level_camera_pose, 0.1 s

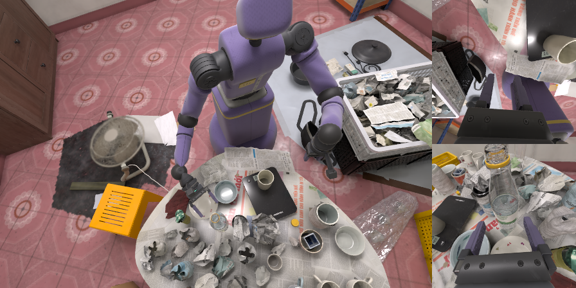R -142 814 151, 58 42 -69, -76 0 -64, 68. L 261 740 306, 0 100 0, -100 0 1, 34. Camera 944, -12 88 46, 99 13 0
R465704288558542431424500436068 L565685326500600500400500501034

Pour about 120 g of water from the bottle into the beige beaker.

R467706283558542431424500436068
